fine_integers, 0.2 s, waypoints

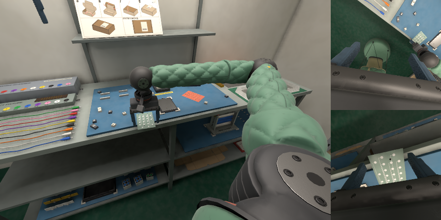R 548 -294 39, 0 0 -100, 45 89 0, 94. L 641 -27 436, 0 0 -100, 0 -100 0, 110. Base. Camera 128 -59 461, 62 -51 -60, -64 -77 0
54820,-29355,3861,-7216,-30552,-38,9382,64056,-2683,43609,31401,15,37,11000,0,0,0

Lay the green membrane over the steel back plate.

54901,-29297,2699,-7205,-30565,-8,9382,64071,-2689,43595,31401,15,36,11000,1,2,2
